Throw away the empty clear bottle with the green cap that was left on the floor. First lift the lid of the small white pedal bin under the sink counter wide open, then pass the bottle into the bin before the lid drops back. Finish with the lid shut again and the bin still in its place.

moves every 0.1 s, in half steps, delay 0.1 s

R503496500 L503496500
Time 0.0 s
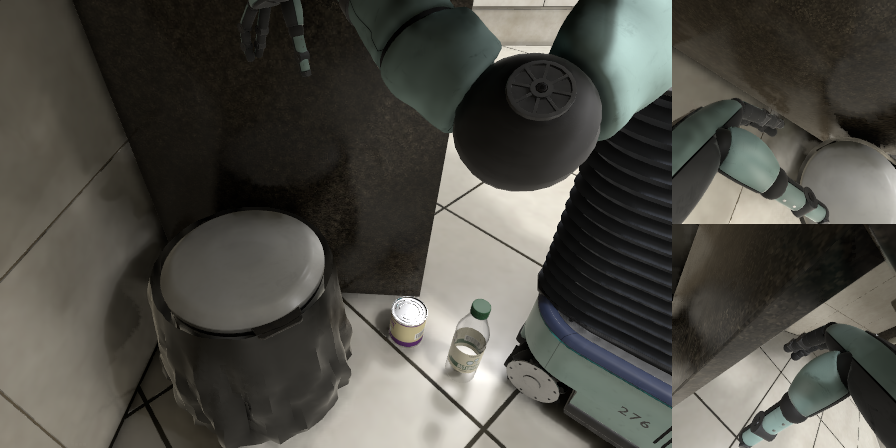C541 R557534438500600500427500568081t513490603i518589604m503590605e613450472 L478549388500600500573500431081t513510603i518411604m503410605e529533314

Le503526522
Le513560553
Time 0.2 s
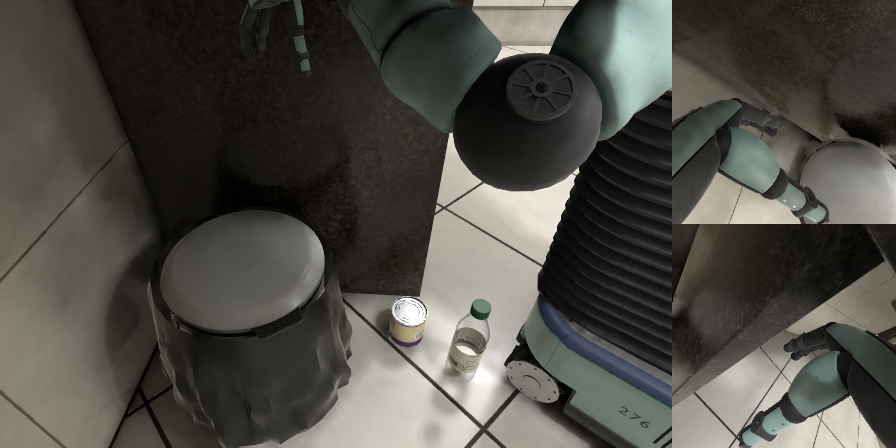C541 R557534438500600500427500568081t513490603i518589604m503590605e613450472 L478549388500600500573500431081t513510603i518411604m503410605e529533314

R502498501 Le517576576
L502496501e520574589
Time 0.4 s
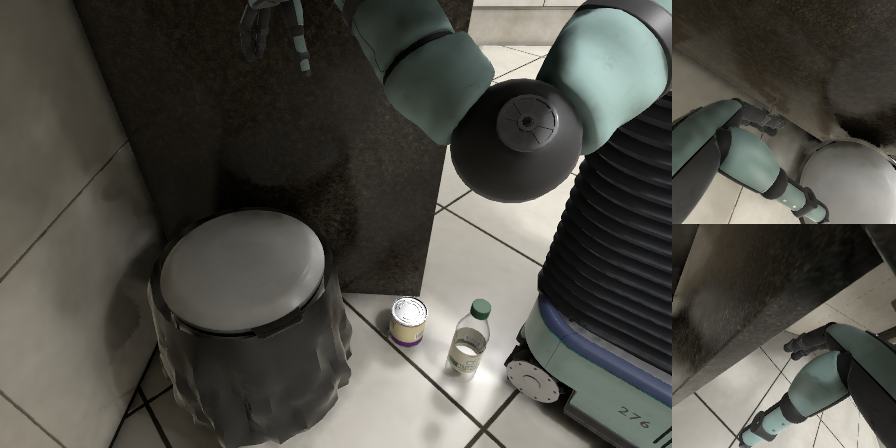C541 R557533438500600500427500568081t513490603i518589604m503590605e613450472 L478549388500600500573500431081t513510603i518411604m503410605e530540318

Le523564598
Le524552607
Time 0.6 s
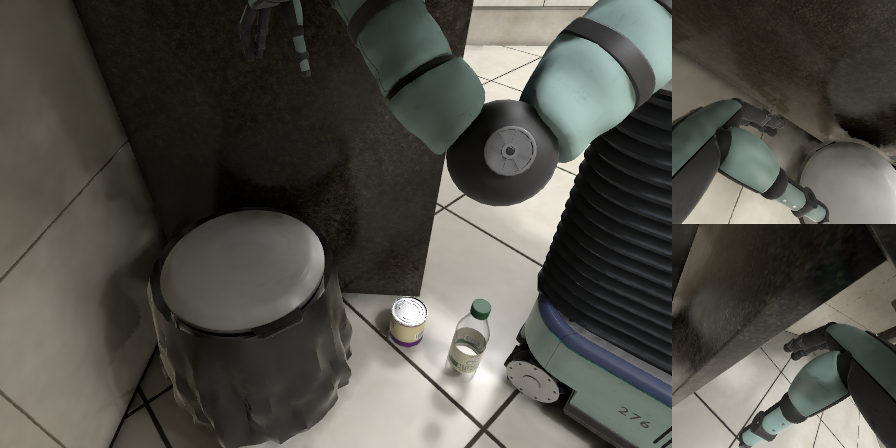C541 R556534439500600500427500568081t513490603i518589604m503590605e613450472 L477549388500600501573500431081t513510603i518411604m503410605e533548327

Le525540612
L503496500e524528617
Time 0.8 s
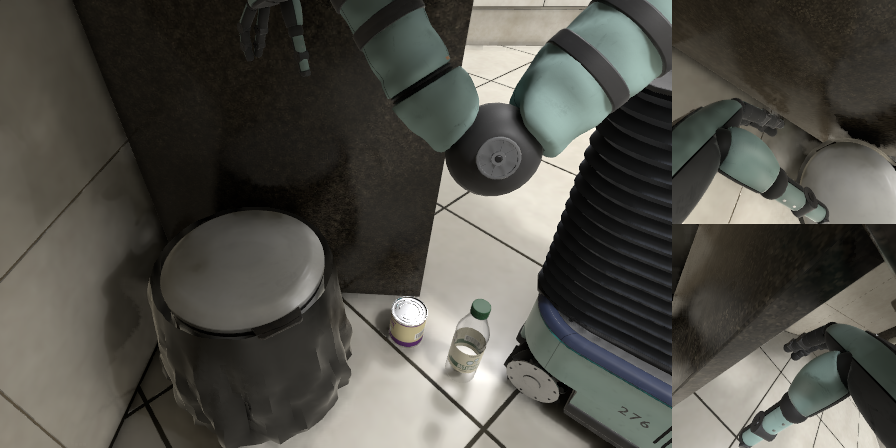C541 R557534439500600500427500568081t513490603i518589604m503590605e613450472 L477549388500600501573500431081t513510603i518411604m503410605e536554339

L503496500e518514595
Le508504549
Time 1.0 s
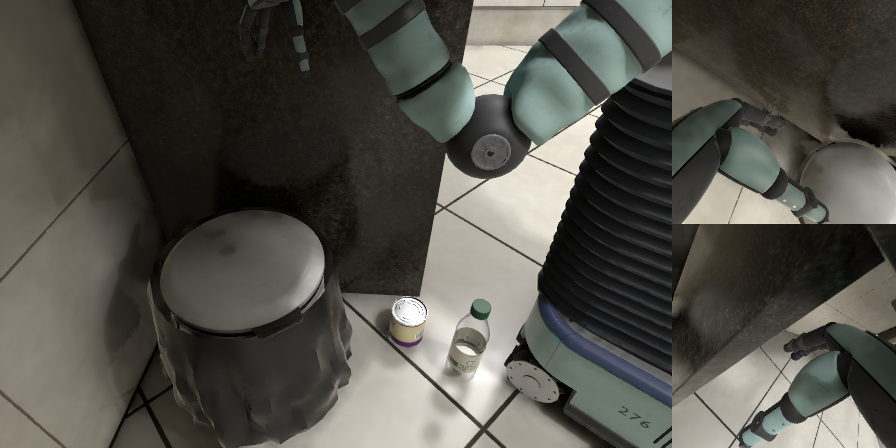C541 R557534439500600500427500568081t513490603i518589604m503590605e613450472 L477549388500600501573500431081t513510603i518411604m503410605e538557351

hold
hold
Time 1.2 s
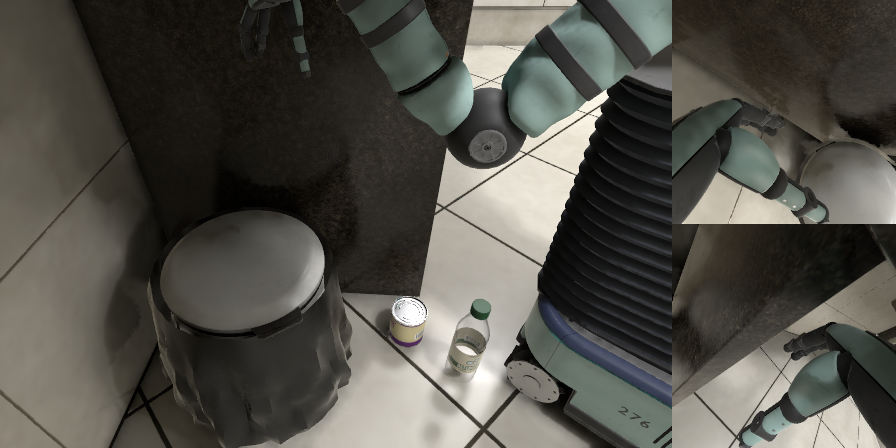C541 R557534439500600500427500568081t513490603i518589604m503590605e613450472 L477549388500600500573500431081t513510603i518411604m503410605e540558357

hold
hold
L504508498501500498500
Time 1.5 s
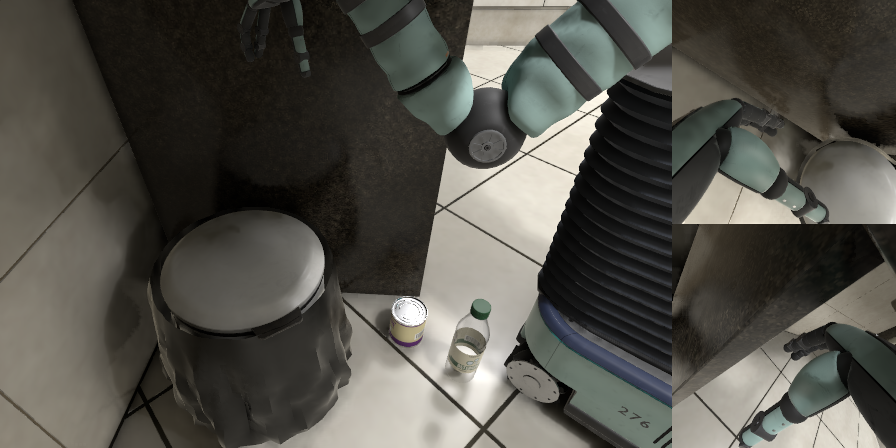C541 R557534438500600500427500568081t513490603i518589604m503590605e613450472 L477549388500600500573500431081t513510603i518411604m503410605e540558357

L510542487504502495500
L517590468508504493500e558542474
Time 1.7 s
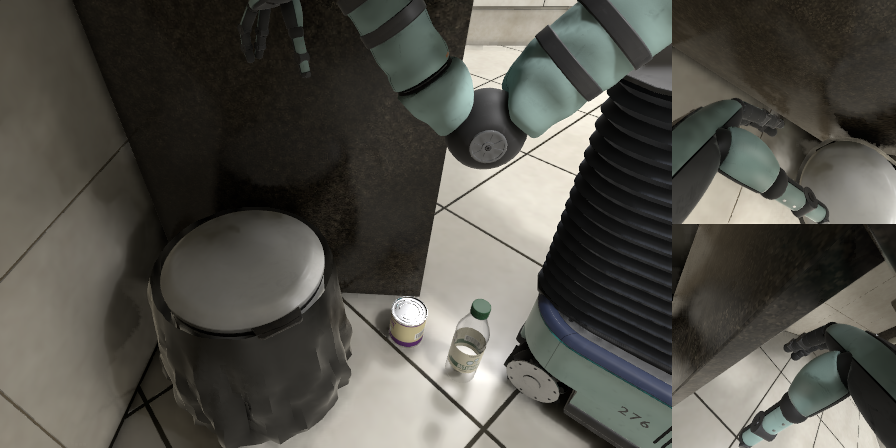C541 R557534439500600500427500568081t513490603i518589604m503590605e613450472 L478550388501600500573500431081t513510603i518411604m503410605e540558356

L524632443509500494500e589554462
L531654413508494499500e610554451
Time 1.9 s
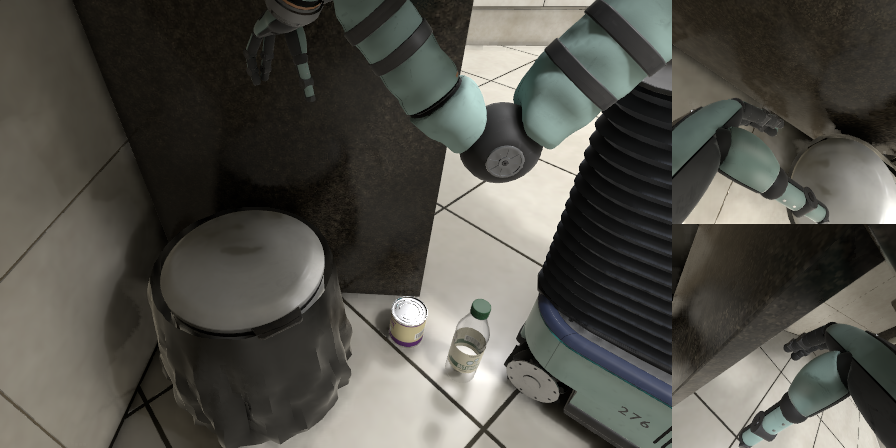C541 R557534439500600500427500568081t513490603i518589604m503590605e613450472 L479560385504600503572500430081t513510603i518411604m503410605e546563353

L537652390501488506500e617544449
L540630382493486510500e605530454
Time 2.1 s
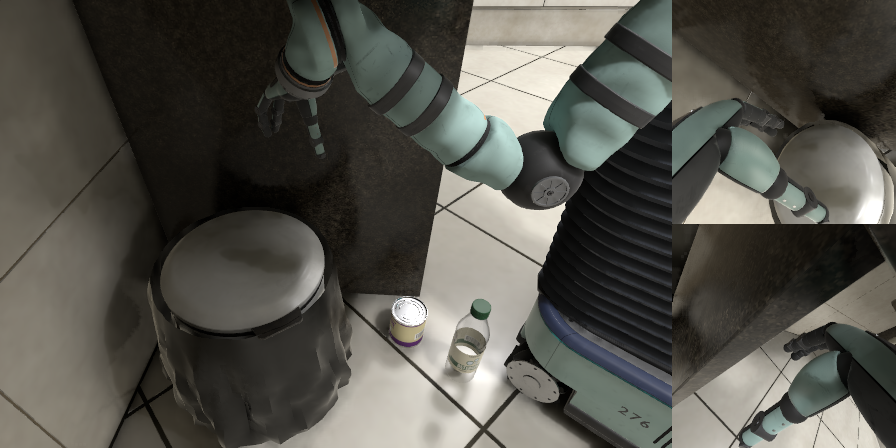C541 R556534439500600500427500568081t513490603i518589604m503590605e613450472 L482577376505600507573501432081t513510603i518411604m503410605e559569348

L535592401490488510500e577516468
L522546441491494506500e542506484
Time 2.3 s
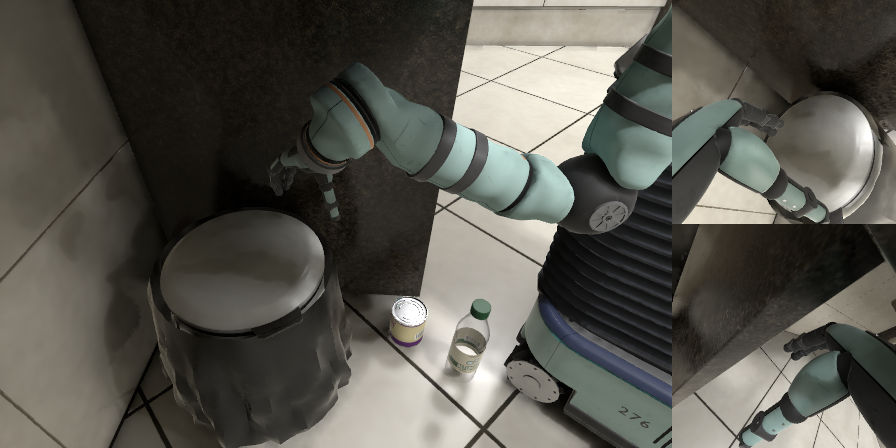C541 R557534438500600500427500568081t513490603i518589604m503590605e613450472 L486593362501600505577502436081t513510603i518411604m503410605e571572342

L509512479496498502500
hold
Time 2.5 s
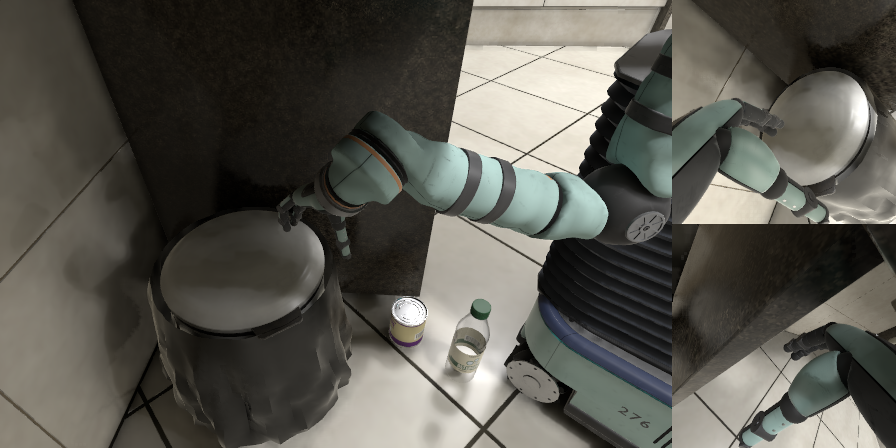C541 R557534438500600500427500568081t513490603i518589604m503590605e613450472 L489599355499600502578502438081t513510603i518411604m503410605e576573340

hold
hold
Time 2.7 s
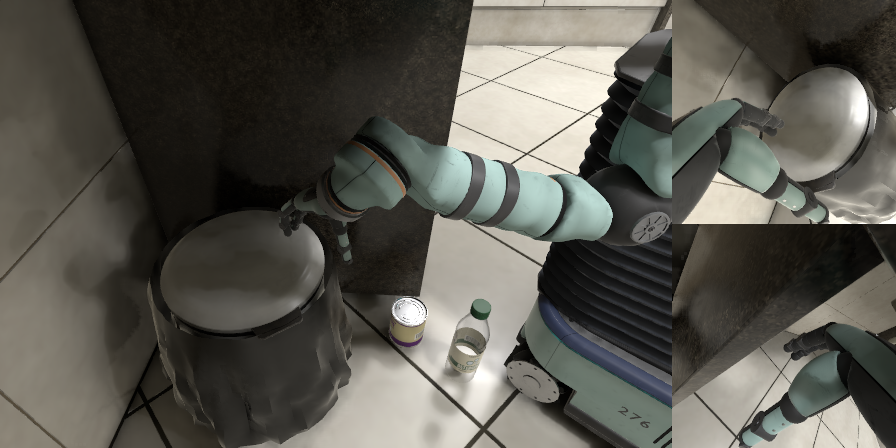C541 R557534439500600500427500568081t513490603i518589604m503590605e613450472 L489599354498600501579502438081t513510603i518411604m503410605e577573340

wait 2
L502492501
L503492502
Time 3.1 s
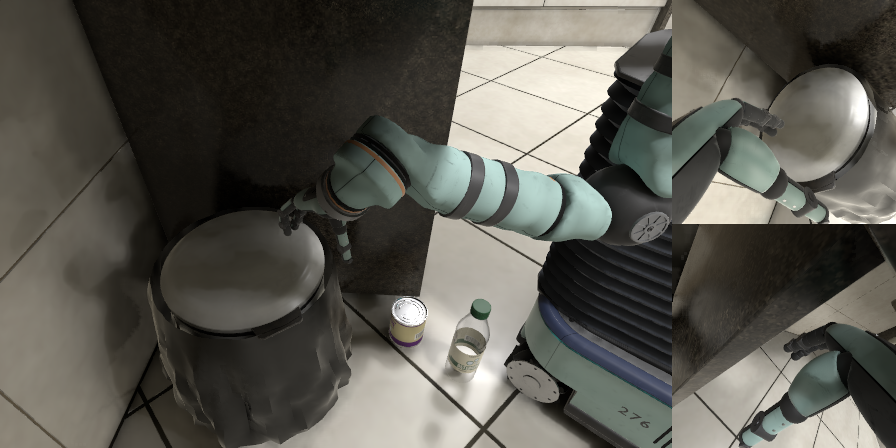C541 R557534439500600500427500568081t513490603i518589604m503590605e613450472 L489599355499600501578502438081t513510603i518411604m503410605e577573340

hold
hold
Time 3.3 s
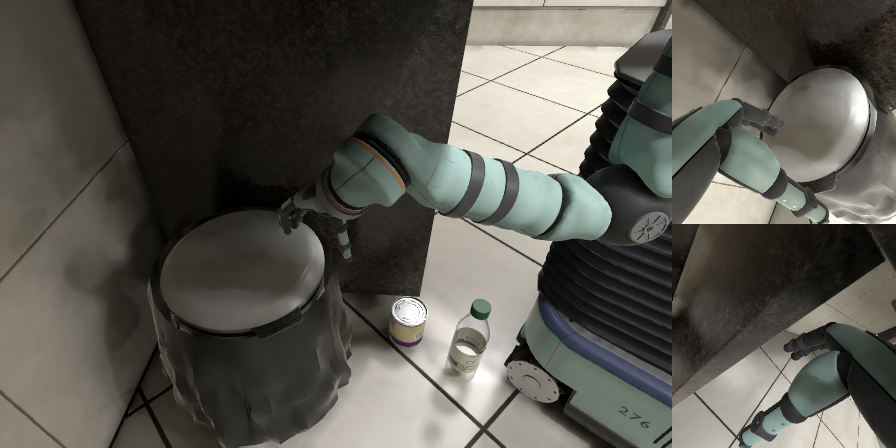C541 R557534439500600500427500568081t513490603i518589604m503590605e613450472 L489599355499600501578502438081t513510603i518411604m503410605e577573340

hold
L509532474500498500500e516496462
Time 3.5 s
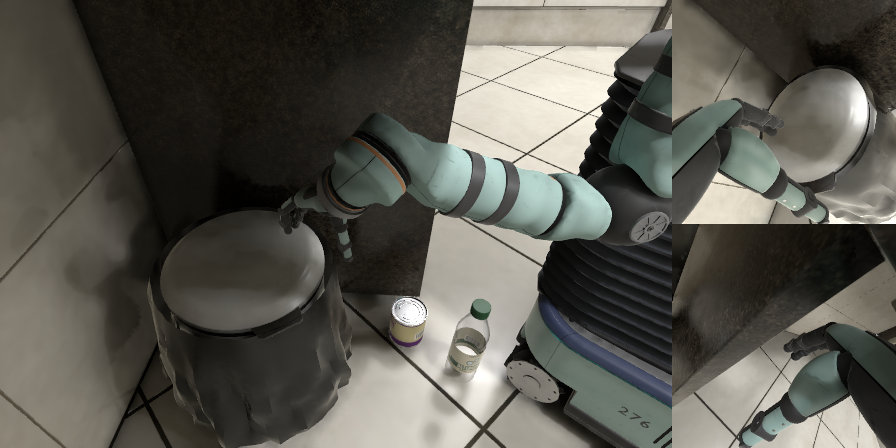C541 R557534439500600500427500568081t513490603i518589604m503590605e613450472 L489599355499600501578502438081t513510603i518411604m503410605e577573340

L518568451500496500500e533492424
L522580441502496501500e534486415
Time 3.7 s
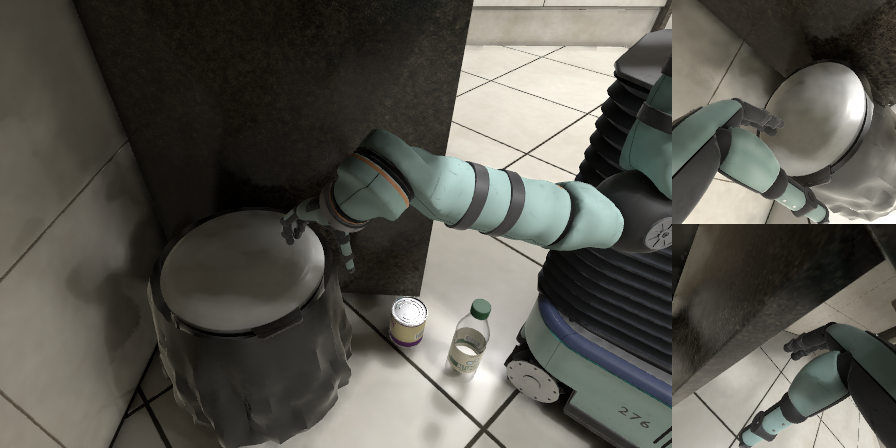C541 R557534439500600500427500568081t513490603i518589604m503590605e613450472 L490604351499600501579502439081t513510603i518411604m503410605e578573336

L524582443502496501500e527482425
L522582441500496503500e520486455
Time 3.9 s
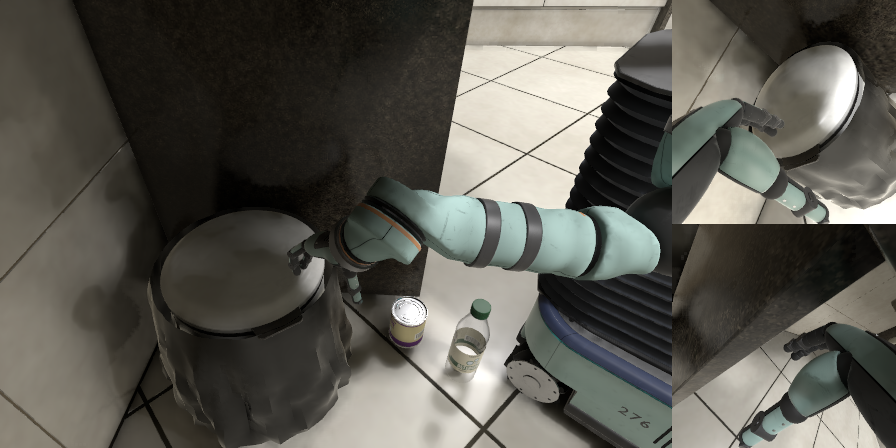C541 R557534438500600500427500568081t513490603i518589604m503590605e613450472 L493614345499600502580502440081t513510603i518411604m503410605e582571327

L522580441500496503500
L521576446502496501500
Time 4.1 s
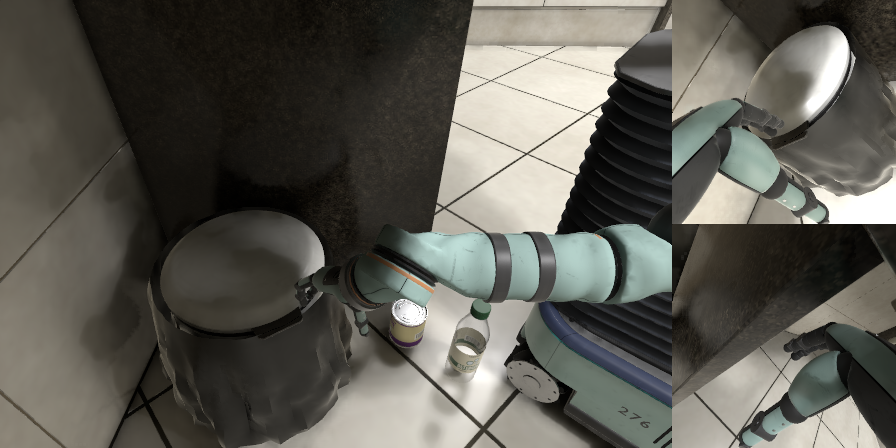C541 R557534439500600500427500568081t513490603i518589604m503590605e613450472 L495624338498600502581503441081t513510603i518411604m503410605e585570321

L519568452500496500500
L514552463499496502500
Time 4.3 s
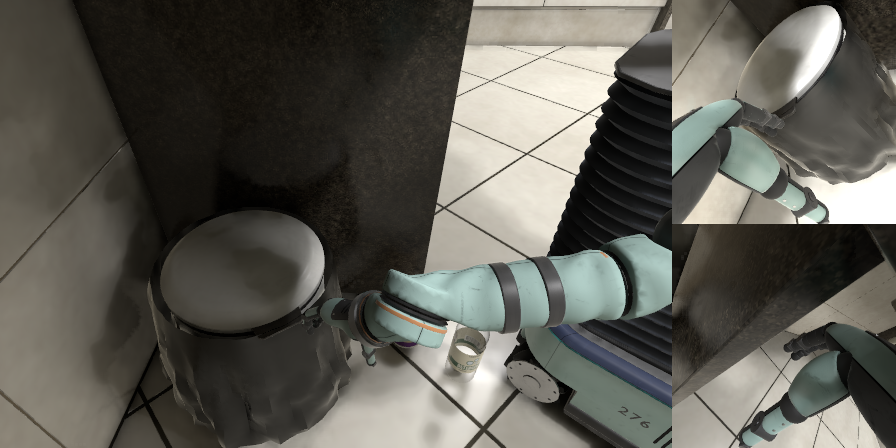C541 R557534439500600500427500568081t513490603i518589604m503590605e613450472 L497632332498600503582503442081t513510603i518411604m503410605e586569320

L509534474
L505514486
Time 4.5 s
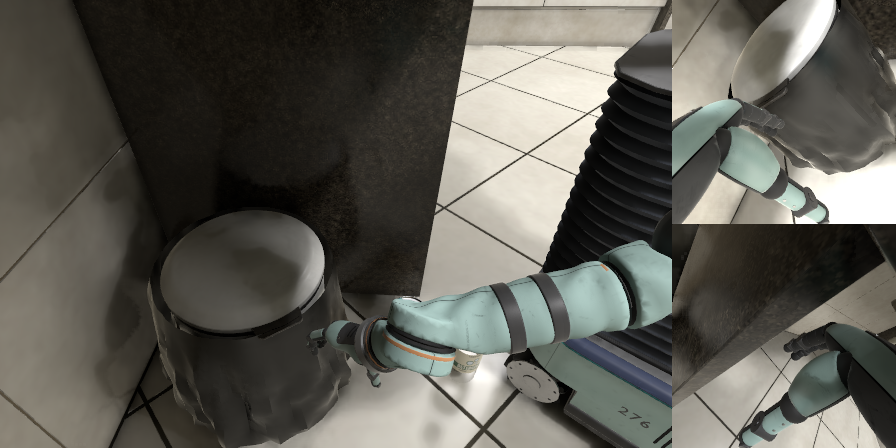C541 R557534438500600500427500568081t513490603i518589604m503590605e613450472 L498638329497600502582504444081t513510603i518411604m503410605e585569319

hold
hold
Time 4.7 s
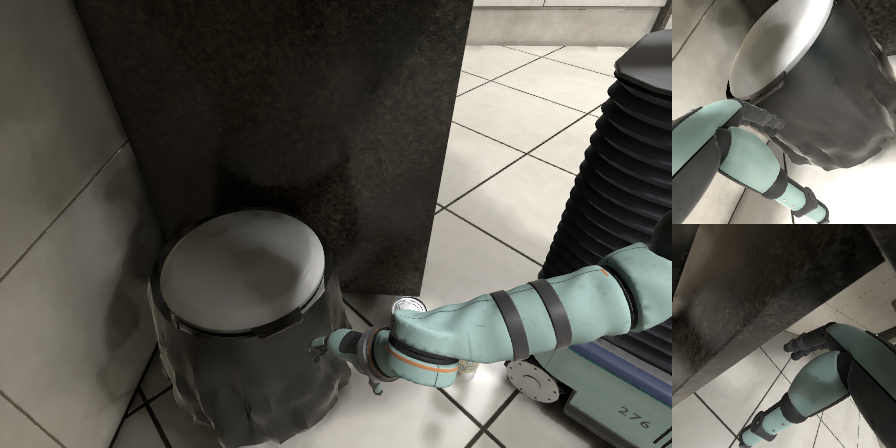C541 R557534439500600500427500568081t513490603i518589604m503590605e613450472 L499639328497600502582504444081t513510603i518411604m503410605e585569319

L502496501
hold
Lt515493502i501494498m500497500
Lt540468497i502483491m500486497
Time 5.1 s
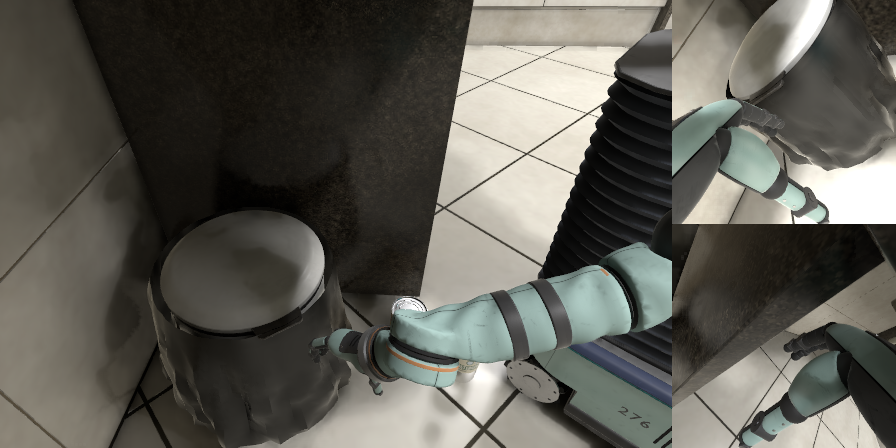C541 R557534439500600500427500568081t513490603i518589604m503590605e613450472 L499639328497600502582504444081t513510603i518411604m503410605e585569319

Lt549442483i503476485m500473490
Lt531426466i504475480m500473488
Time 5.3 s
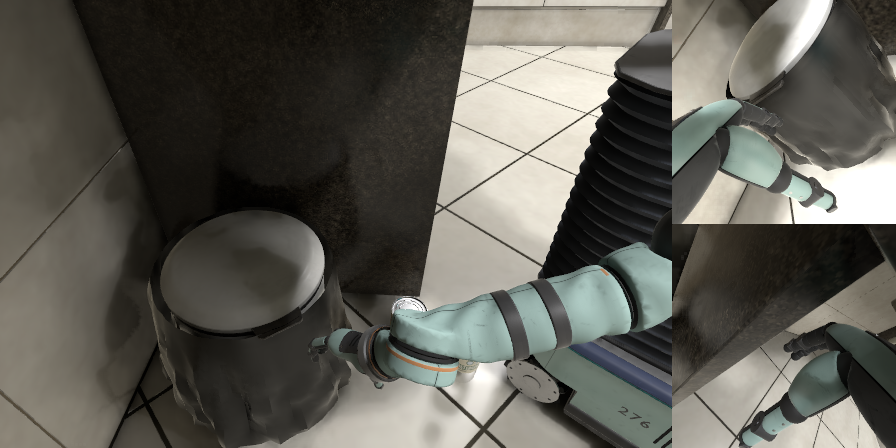C541 R557534439500600500427500568081t513490603i518589604m503590605e613450472 L499639328497600502582504444081t531501605i519405602m503405605e585569319

Lt498433463m500477485
hold
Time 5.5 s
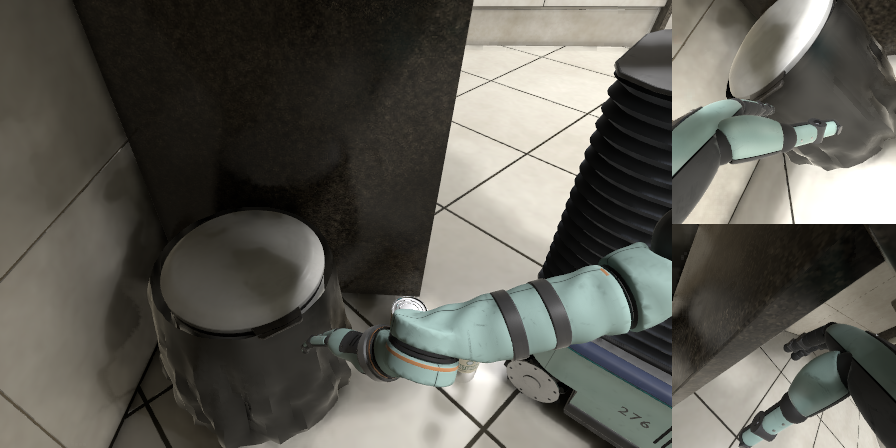C541 R557534439500600500427500568081t513490603i518589604m503590605e613450472 L499639328497600502582504444058t567457588i521388591m503385597e585569319

Lt484480489m500493493
Lt491493496
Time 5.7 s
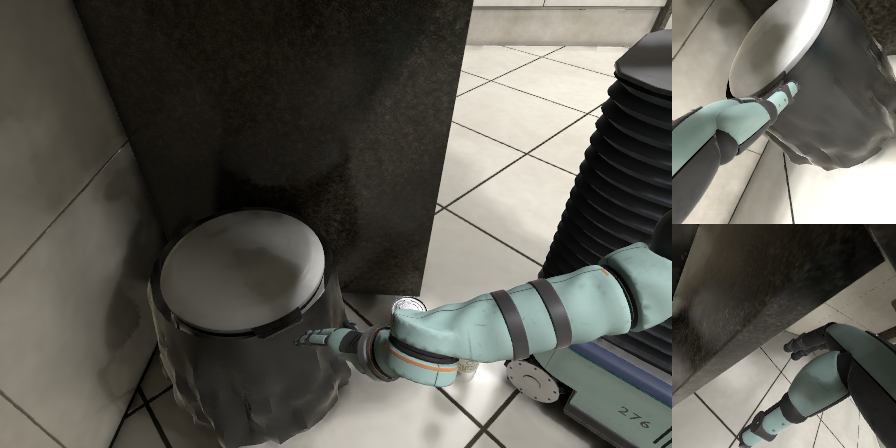C541 R557534439500600500427500568081t513490603i518589604m503590605e613450472 L499639328497600502582504444031t557422568i522383586m503374589e585569319

L500498500t494496499
L498508503
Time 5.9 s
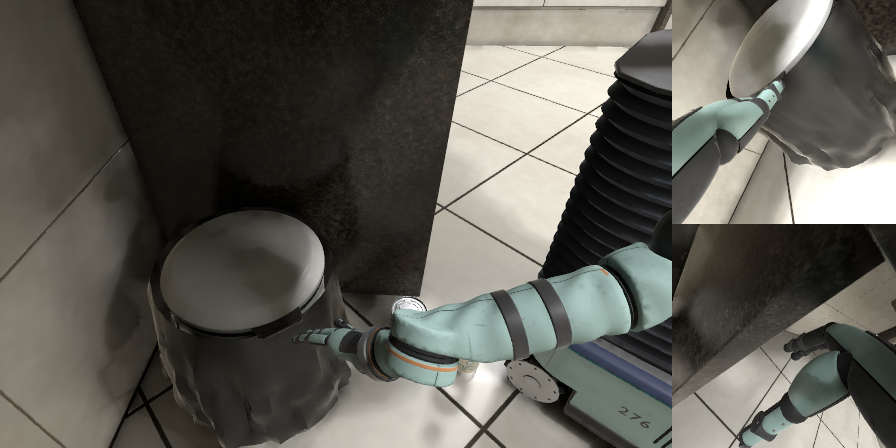C541 R557534439500600500427500568081t513490603i518589604m503590605e613450472 L499639328497600502582504444026t550415564i522382585m503372586e585569319

L492520507502500501500
L485536513502502504500t499499499
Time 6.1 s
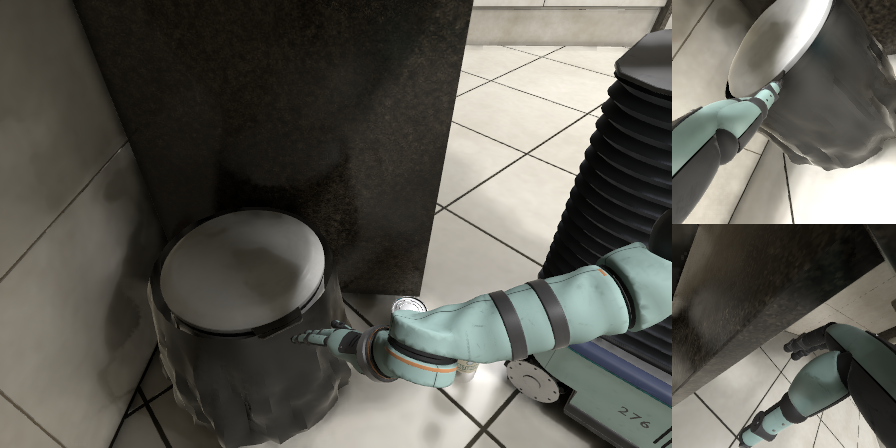C541 R557534439500600500427500568081t513490603i518589604m503590605e613450472 L498640328497600502582504443024t548414564i522382585m503371586e584569319

L479546521502504504500
L475540526
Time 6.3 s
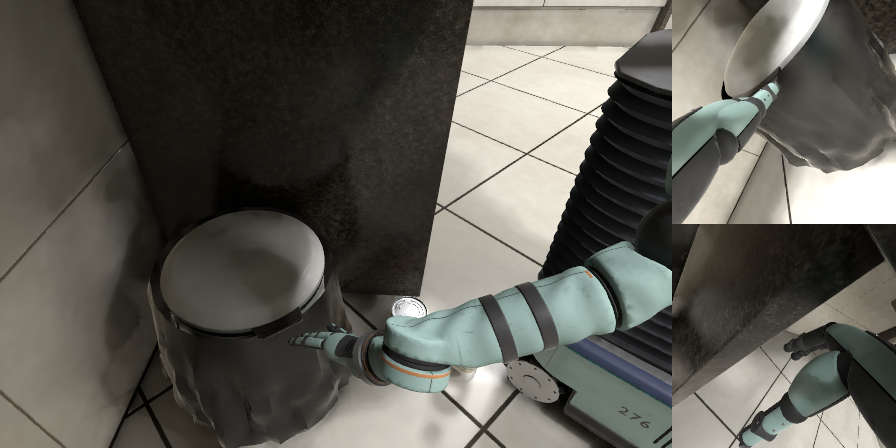C541 R557534439500600500427500568081t513490603i518589604m503590605e613450472 L496645329496600503582505443024t547413563i522382585m503371586e580569321

L474524528500500503500
L476506525500500503500
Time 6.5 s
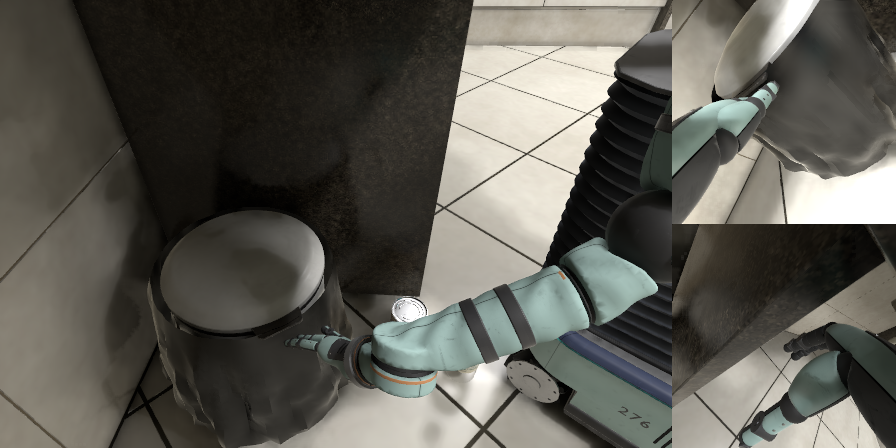C541 R556534439500600500427500568081t513490603i518589604m503590605e613450472 L494650332495600504581506442023t547413563i522382585m503371586e575570324

L480490523
L487476517e497502510
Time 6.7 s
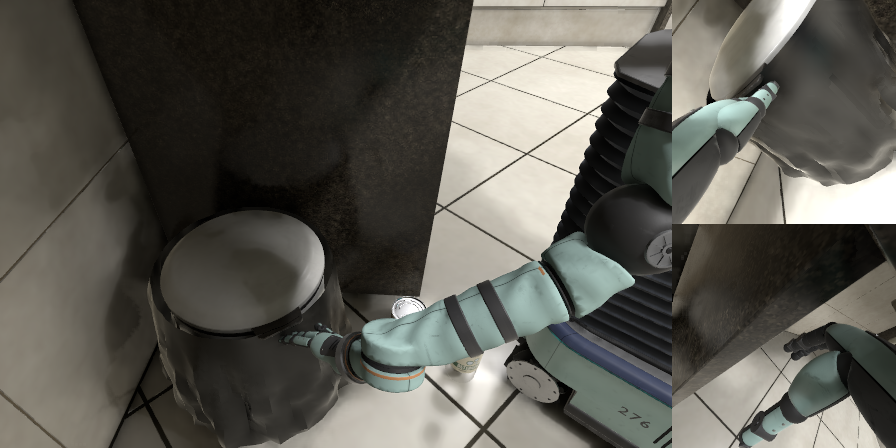C541 R556534439500600500427500568081t513490603i518589604m503590605e613450472 L491651335494600504581507442023t547413563i522382585m503371586e571569326

L493464512e509504504
L493448512e515502497
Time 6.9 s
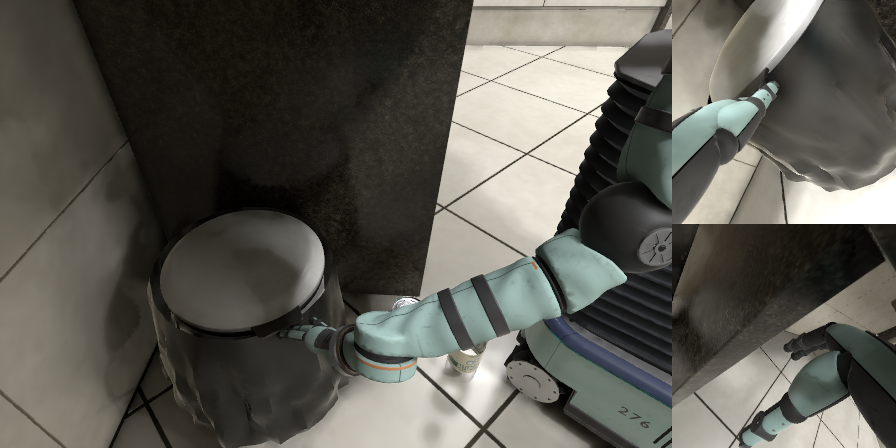C541 R557534438500600500427500568081t513490603i518589604m503590605e613450472 L489650337494600504581507442023t547413563i522382585m503372587e571570327

L492438514502500501500m501498498e518502493
L490428523502500504500m502498498e518502496
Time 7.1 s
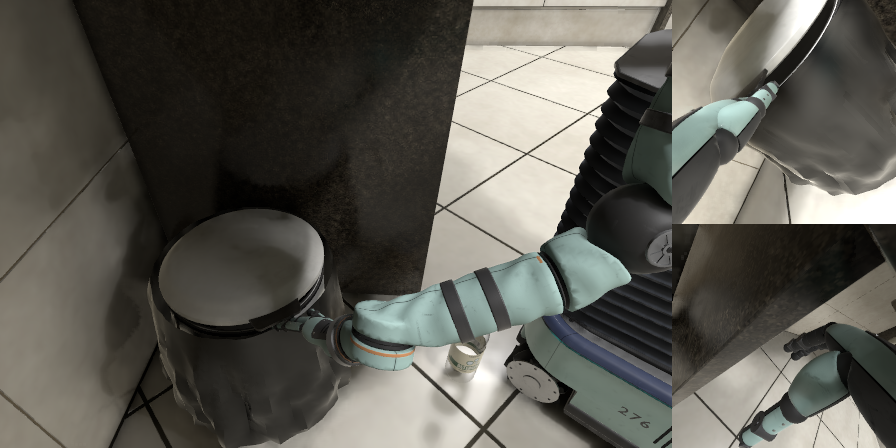C541 R557534439500600500427500568081t513490603i518589604m503590605e613450472 L488645338494600504581507442023t547413563i522382585m503372587e573570326

L486420532505500506500e514502501
L481414538507500508500m502498498e508502506
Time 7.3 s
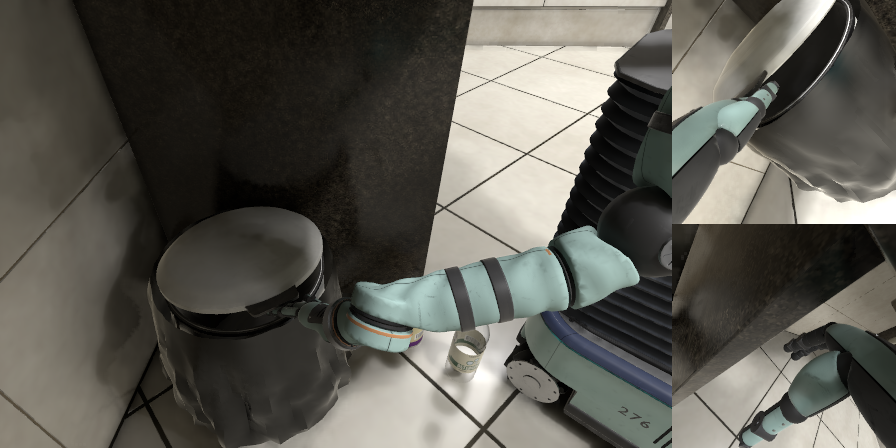C541 R557534439500600500427500568081t513490603i518589604m503590605e613450472 L487637341493600505581508443023t547413563i522382585m503371586e576570326

L477412543507498510500m501499498
L475412549507498513500m501500499
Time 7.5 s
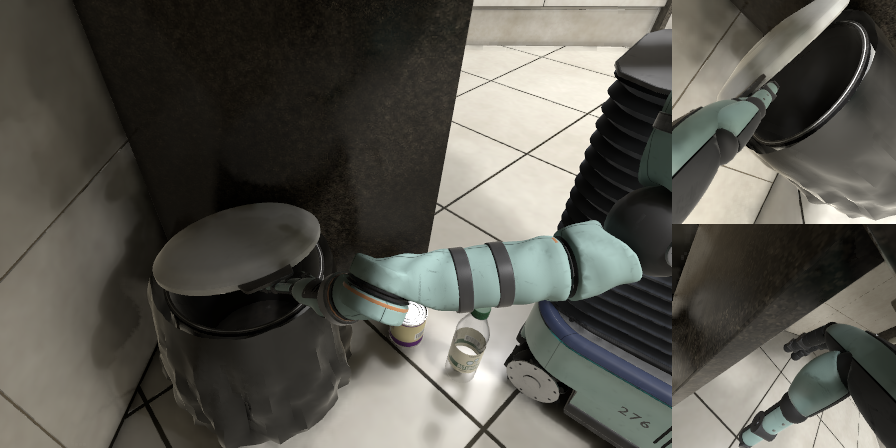C541 R557534439500600500427500568081t513490603i518589604m503590605e613450472 L485628345490599507581512443024t547413563i522382585m504371585e577571326

L473414552509498514500m500500499
L471418558510498513500e484506531
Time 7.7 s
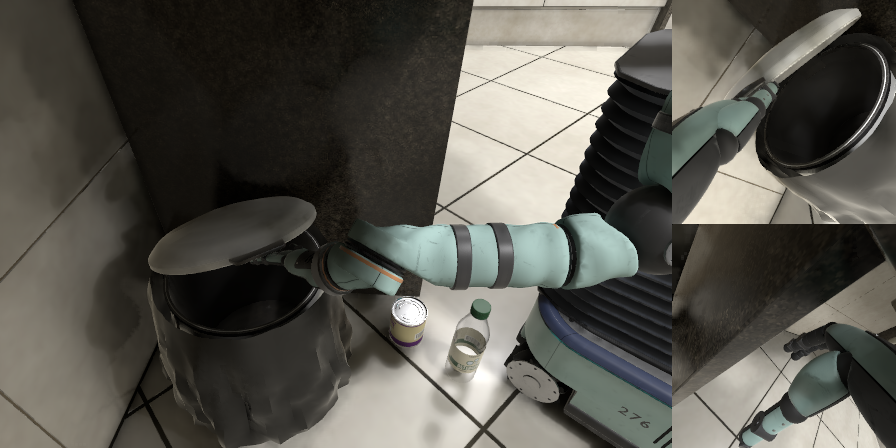C541 R557534439500600500427500568081t513490603i518589604m503590605e613450472 L482618350485598510581517444023t547413563i522382585m504371586e578571327

L466424565510498513500m500499499e477506540
L462436569507498513500e470504545
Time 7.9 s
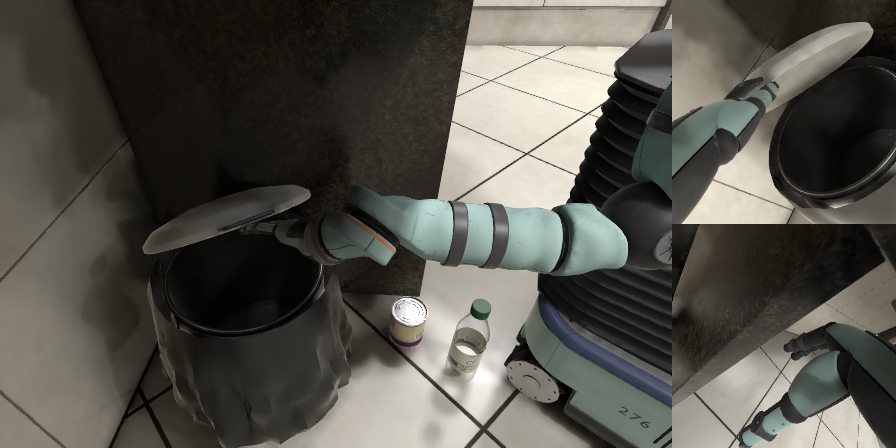C541 R557534438500600500427500568081t513490603i518589604m503590605e613450472 L478609357481597513581523446023t547413563i522382585m504372586e577572330

L460446575507498513500e467502550
L455456582507498513500e461498551
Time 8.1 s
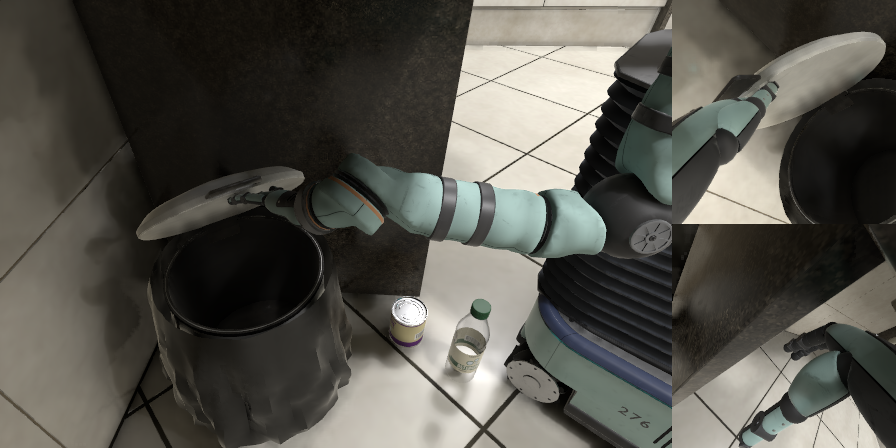C541 R557534439500600500427500568081t513490603i518589604m503590605e613450472 L473603365476596516580529447023t547413563i522382585m504372586e574572335

L452468586507498513500e455492539
L452480586507498513500
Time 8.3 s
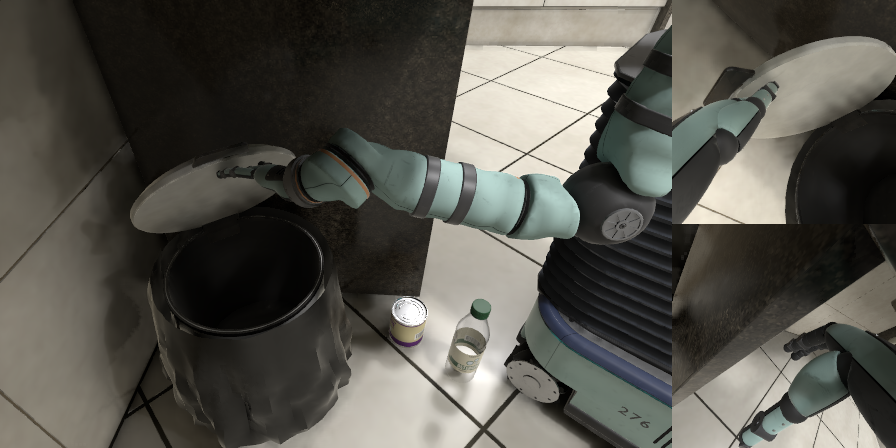C541 R557534439500600500427500568081t513490603i518589604m503590605e613450472 L468598374471594518579534449023t547413563i522382585m503372586e570572341

L453488588509498512500
L457494583507500510500
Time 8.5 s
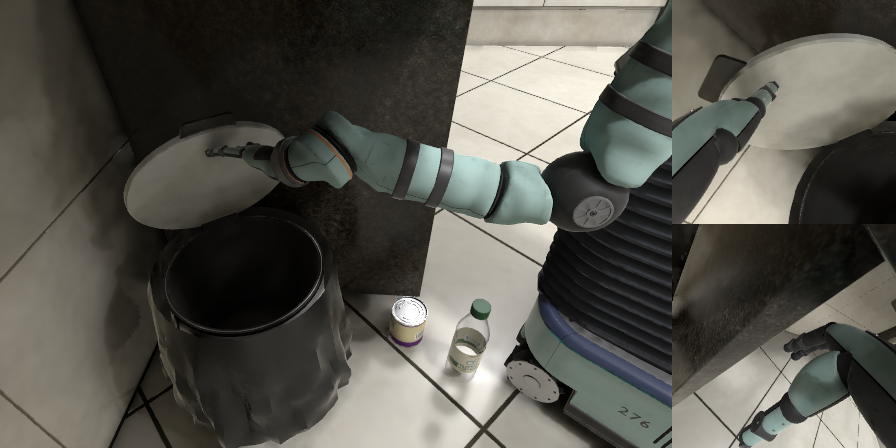C541 R557534439500600500427500568081t513490603i518589604m503590605e613450472 L462596384467592521578539451024t547413563i522382585m504371586e565571345

L460498572506500509500
L469500554502498507500
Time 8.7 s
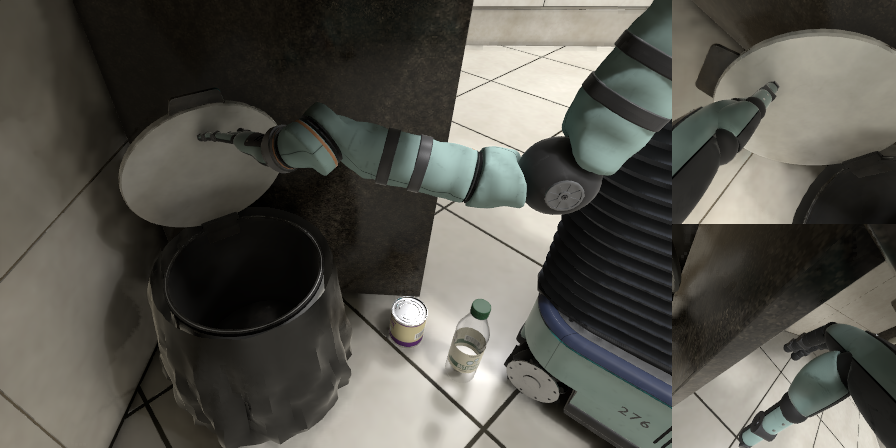C541 R557534439500600500427500568081t513490603i518589604m503590605e613450472 L457596393463590524576544453024t547413563i522382585m504371585e560569351

L482498537
L493496520500500503500m501500500
